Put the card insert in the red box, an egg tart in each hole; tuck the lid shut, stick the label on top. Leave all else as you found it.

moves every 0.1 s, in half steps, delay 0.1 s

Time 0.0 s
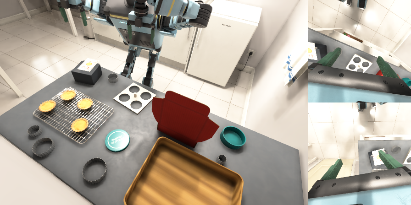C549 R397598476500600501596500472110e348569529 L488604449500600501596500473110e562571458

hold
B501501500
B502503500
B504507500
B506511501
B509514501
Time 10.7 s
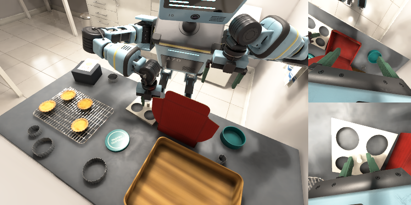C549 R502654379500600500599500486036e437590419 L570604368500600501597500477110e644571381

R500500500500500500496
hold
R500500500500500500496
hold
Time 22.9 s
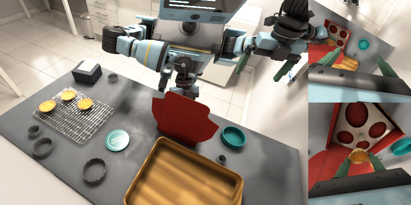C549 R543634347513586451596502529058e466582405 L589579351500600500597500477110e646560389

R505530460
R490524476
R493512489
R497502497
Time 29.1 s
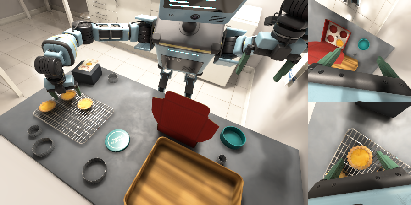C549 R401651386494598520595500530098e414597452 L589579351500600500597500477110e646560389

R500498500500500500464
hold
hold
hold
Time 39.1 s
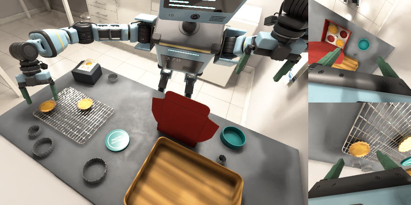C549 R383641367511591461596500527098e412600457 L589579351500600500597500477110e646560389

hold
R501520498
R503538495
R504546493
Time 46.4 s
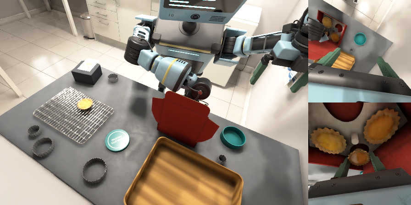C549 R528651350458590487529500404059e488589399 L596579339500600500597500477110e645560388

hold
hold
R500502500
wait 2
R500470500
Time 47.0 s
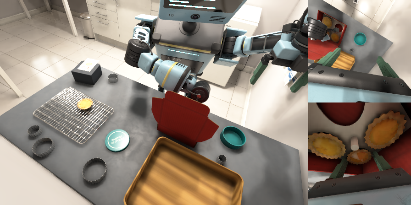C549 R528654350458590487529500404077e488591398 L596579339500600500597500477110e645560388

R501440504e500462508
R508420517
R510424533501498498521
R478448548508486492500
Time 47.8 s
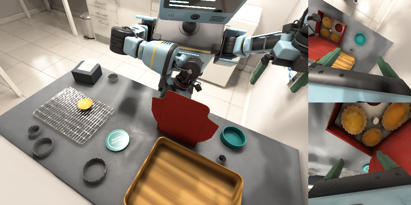C549 R518636362468594490543505410098e468580404 L596579339500600500597500477110e644560388

R391506536514472482500
R390504530511480485500e393518568
R387502524507488488500
R386500514504496491500
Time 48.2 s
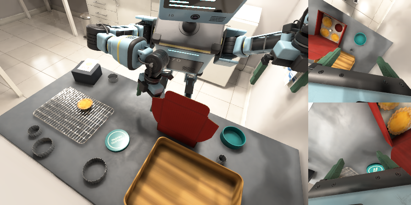C549 R495637369483598495562507422098e442585417 L596579339500600500597500477110e645560388

R385500508503504493500
R384498504501512496500
R384498502501516494500e454508560
R386496504502518489500
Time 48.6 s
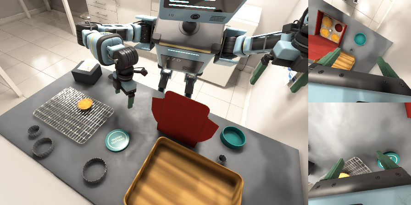C549 R470636371489599497561504421098e426589431 L596579339500600500597500477110e645560388

R388492505503520485500
R389492507506524480500
R391492509507528476500
R397496509510528473500
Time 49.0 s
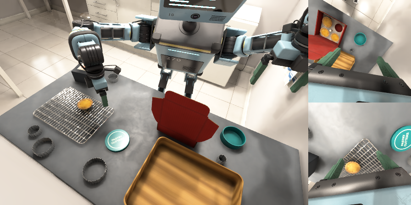C549 R445635372500600501548500412098e418592442 L596579339500600500597500477110e645560388

R408504509510524473500e494510512
R436526507508516482500e496510507
R467542501504510493500
R488534501
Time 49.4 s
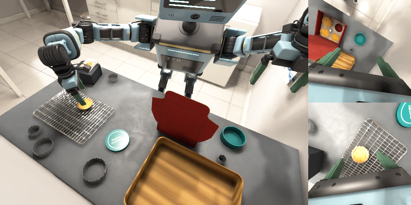C549 R426637374519598506532500405098e416595446 L596579339500600500597500477110e645560388

R498516500
hold
hold
hold
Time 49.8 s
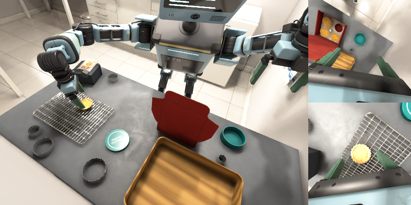C549 R425641374520598507530500405098e416597446 L596579339500600500597500477110e645560388

R502520500
R504540499
R506546499
R506540499
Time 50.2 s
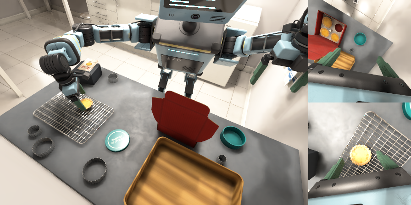C549 R425646374519598507530500405098e416598446 L596579339500600500597500477110e645560388

R504526501
hold
hold
R500498500500500498463
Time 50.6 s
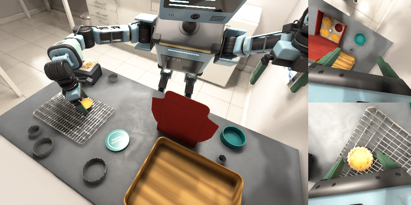C549 R426651374519598506530500405098e415601447 L596579339500600500597500477110e645560388

hold
R500500500500500500500
hold
hold
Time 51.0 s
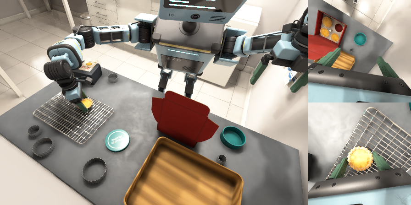C549 R426651374520598506530500405069e415601447 L596579339500600500597500477110e645560388

hold
hold
hold
hold
hold
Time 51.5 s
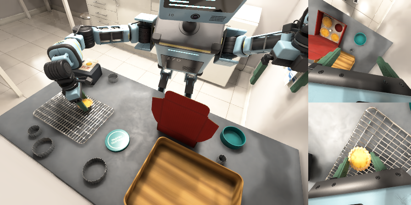C549 R426651374520598506530500405062e415601447 L596579339500600500597500477110e645560388

R500470500
R506440501
R529432499500502500497e503468497
R558444501500502500496
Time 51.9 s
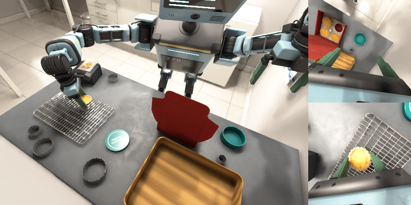C549 R427643373520598506530500405061e415599446 L596579339500600500597500477110e645560388

R591466501502502500509
R615488502502504500497
R628500501502504500500
R628500501501504498500e518490471
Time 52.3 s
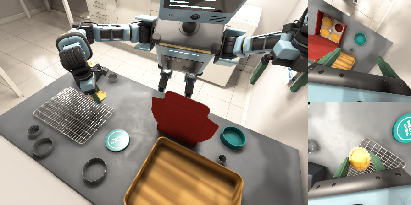C549 R448637374520598506528501404061e417595444 L596579339500600500597500477110e644560388

R628500501500502498509e520488464
R626500502500498498500e527488457
R625502500498492499500e533490449
R627500497498486499500e540490443
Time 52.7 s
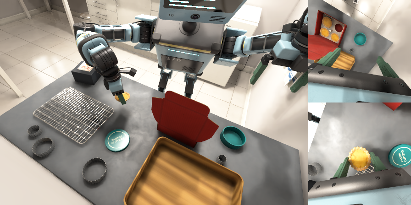C549 R475637375520598507528501404061e422593437 L596579339500600500597500477110e645560388

R626500495495474497500e548490440
R628500493493468497500
R626498485493474497500
R624496475495484497500
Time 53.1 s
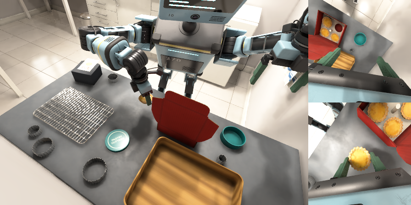C549 R503637374520598507546497411060e433591423 L596579339500600500597500477110e644560388

R622494468498498499500e589486434
R621492464502508500500e600482438
R619490462504516499500e604486445
R618492458504520499500e608486454
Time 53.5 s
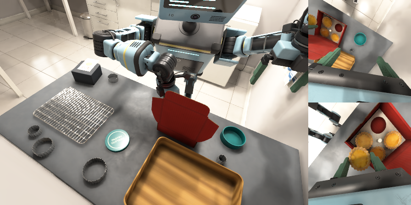C549 R529636367521598507546497411060e452588409 L596579339500600500597500477110e644560388

R615490457502522500500
R606496461502520500500
R576516472502516500500
R541534482502510500500
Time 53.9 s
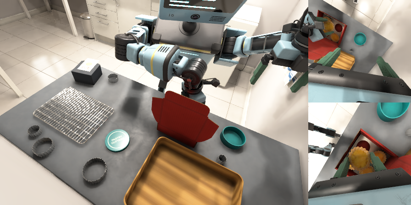C549 R553635359521597507532499405060e476586401 L597579339500600500597500477110e644560388

R514528491
R503512497
hold
R498500500
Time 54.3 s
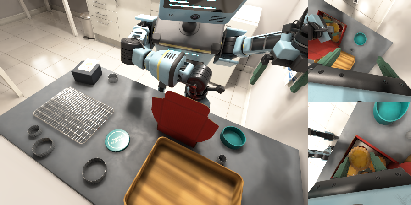C549 R557640358522597506529500404060e482589399 L596579339500600500597500477110e644560388

hold
hold
R500516502
R503532503
R503544503
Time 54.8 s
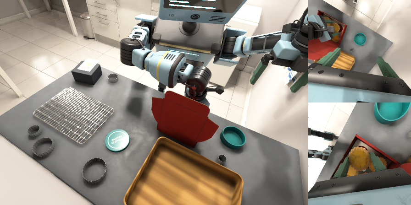C549 R557642358522597507529500404060e482590399 L596579339500600500597500477110e644560388

R500546500500502500500
R500546498e498516499
R500540500500500500516
R500526502
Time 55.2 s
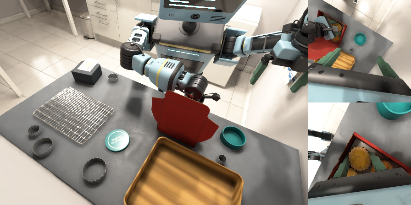C549 R557652358522597506528500404062e481595398 L596579339500600500597500477110e645560388

hold
hold
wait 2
R500468500 L483510488503480503460
R500434500 L464522478506458507460
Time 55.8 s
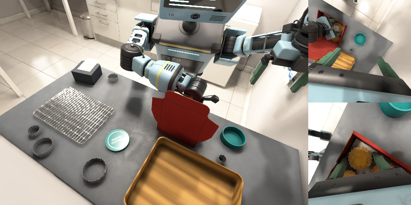C549 R557654359522597507529500404076e481596398 L596579339500600500597500477110e645560388

R498414500498496500500 L454530472508446506460e466504485
R492416502496488501463 L454532470508444506460e464504486
R481432505491470498500 L453530468508442508461e461506482
R466454506485452497500 L453530468510442508500
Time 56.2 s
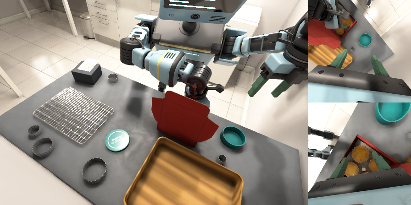C549 R556638359521598506533499405067e482588399 L588584333495600504599505513064e638561385

R461470507483444498500e460486511 L453530468510442506500
R461474507482442500500 L452530468512442506500
R461474507482444500500 L453530468514444505500
R457472508482442500500 L452532468514444505500
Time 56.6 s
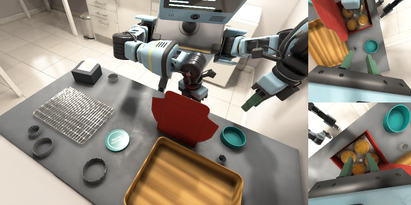C549 R548630360521598502566487426039e474585401 L578591326487599508584507554040e629563380

R452470505484442502500 L447534473513444503500
R451466503484442502500 L442534481513448503500
R449464502486442501500e463492517 L442530497511464502500
R445462501486442501500e461490519 L445524511506482501500
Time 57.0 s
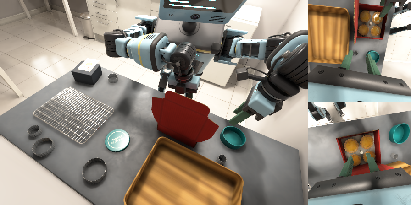C549 R539623361521598498590480462039e465585404 L567598320480597511555501584040e618568376

R440456500486442501500e463492519 L464514513
R438454498486442503500e467494518 L485506508
R437456494486442503500e471494517 L499502502
R437456492484440504500e473494517
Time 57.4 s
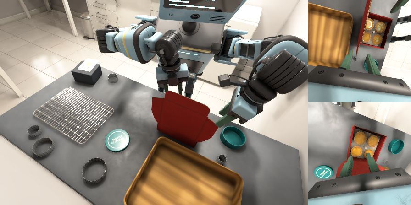C549 R526614361522598497597478506039e457583408 L558602322479597512548499588040e614569376

R439460492484440504500e477492516
R442462491484442504500e479494515
R446468488482442504500e482494512
R451472485481442505500
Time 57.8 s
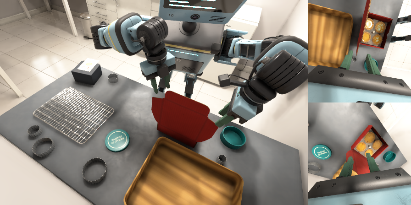C549 R513605358522598496585483549039e452582411 L558602322479597512548499588040e614569376

R459480483481444505500
R472486478481446506500
R499498469485460506500
R527510465491474504500
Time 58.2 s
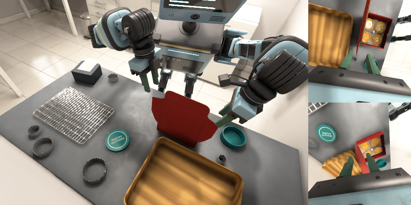C549 R504600354522597491558495582039e449582413 L558602322479597512548499588040e615569376

R528510477
R512506491498496500500
hold
R500500500
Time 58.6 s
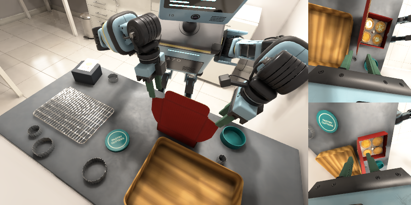C549 R508601349521597489547499588039e454582410 L559602322479597512548499588040e615569376

hold
hold
R503512493 L493512496500498500500
R505526486498500500500 L486524491
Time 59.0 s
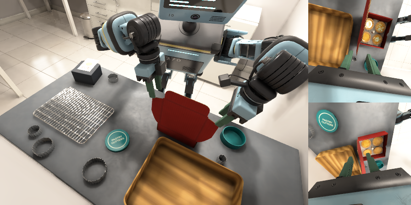C549 R508602349521597489547500588039e454582410 L559602322479597512548499588040e614569376

R507536488 L484534493
R506536492500500500468e496510499 L490536500500500500468
R507532496e496512499 L493534506
R505526497500506500500e496514499 L495528503498494500500
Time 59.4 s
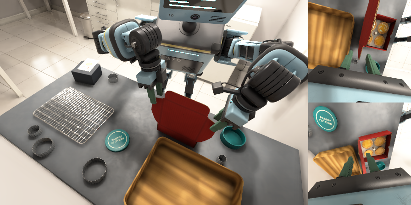C549 R509608347521597489547500588034e454585409 L556608321479597512547499588033e614572374

R503516497500538500500e493504504 L497516503500464500500
R502504501500572500500e490484511 L501504504500430500500e542474513
R506496507498590500500e495458515 L504498509500410500500
R511498512500596500500e503456514 L503498514500402500500
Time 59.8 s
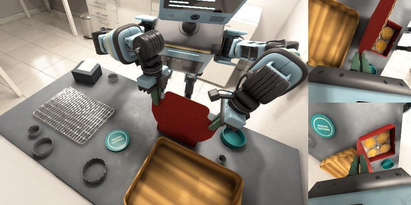C549 R510612347517597483569500572006e452585409 L555612322477597506523499597006e620570375

R513500511500598498500e517466502 L502500516500400500500
R514500509500598498500e526474496 L498500517500402500500
R516500507500598498500e537472491 L496500517500404500500
R517498504500596498500e545472490 L493498516500404500500
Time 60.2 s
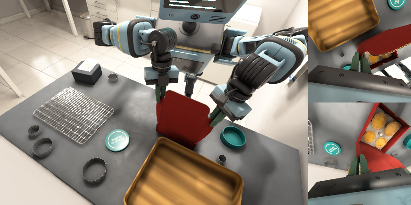C549 R513612349502597475600500509006e455578411 L555612325479597489452499588007e627561381

R516498500500596500500e554478485 L493498514500402498500e474468520
R516500498500588500521e554484485 L491500512500410498521e472490504
R508500498500524500500e518496496 L495500505500476500500e507530478
R498500500500450500500e473508506 L501500498500552500500e541574456
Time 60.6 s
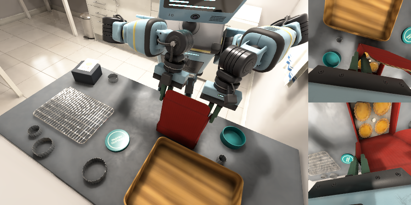C549 R516612349486597480582500443016e466573408 L554612328492597478407500537017e622555385

R490498502500410500500 L510498491500590500500e545598446
R488494503502400500500 L510494489500598500500e528598454
R489480505502416500500 L512480491500584500500e511558475
R492464508500436500528 L514466497502560501472e498516492
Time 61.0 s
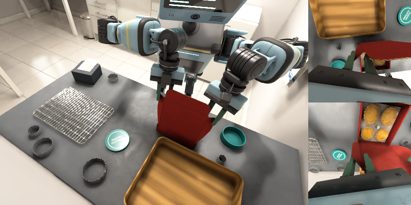C549 R515611350498597476600500493027e458576410 L555611328481597485439500579028e630573375

R496450511496450499500 L515454503505530503500e496496501
R500444508491458496500 L515456503509502504500
R503452495482458494500 L514472499514474505500
R507464486476456493500 L512492497520456506500
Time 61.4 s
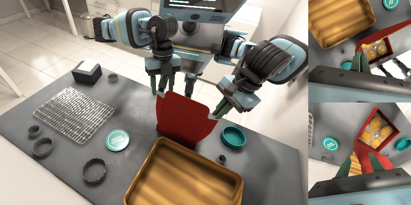C549 R514601351510596474594499533055e454575413 L558603327476597494461496592000e630574375

R510472481470454493500 L511504495522446505500
R510472481468454493500 L509506496521446503500
R510472481466454494500e470518513 L509506496521446503500
R510470481462456496500 L510506498521446503500
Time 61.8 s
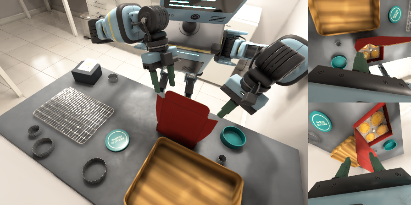C549 R516594348526588461578505562055e448578414 L561602326474596500431482570000e630574375

R510470481461458499500 L512506497523446503500
R514472480459460499500 L509504496523446503500
R520482473463466500500 L509506496523446501500e505494503
R529490467469472501500 L509508496520446499500
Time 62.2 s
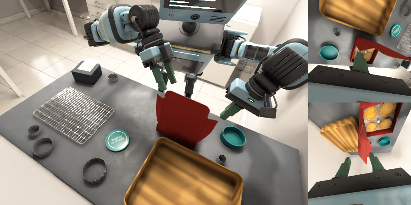C549 R518588344543574448555524580055e443583416 L563603326471595504410471534000e632575375

R523496476480484501500 L509506496520446497500
R512502489 L507510496520446497500
L507510496520446497500
L511514495522446499500
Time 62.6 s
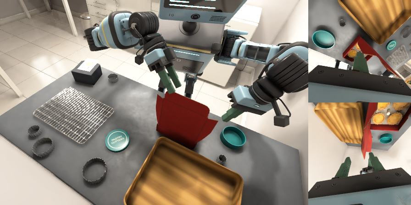C549 R523587339550566443544537582055e444586415 L564605325469595507405470491000e633574375

L515518494524448498500
L517522494526448498500
L517524492528448498500
L519526492528450498500
